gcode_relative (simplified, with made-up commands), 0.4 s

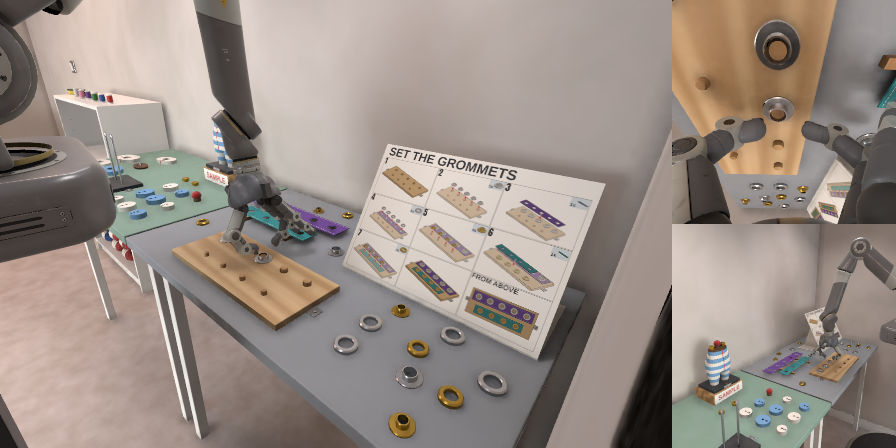R 453 105 43, 4 -24 -97, 99 11 1, 38, tips 0 -32 158, 30 118 162, 0 30 160, -30 117 163. Camera 108 -553 435, 59 70 -41, 77 -64 1

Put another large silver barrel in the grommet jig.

G91 G1 X70.2 Y-25.5 Z8.5 A5.8 B0.8 C2.5 S41.3
M100 (index) 0.0 2.5 -1.5
M100 (ring) 0.0 1.7 -1.5
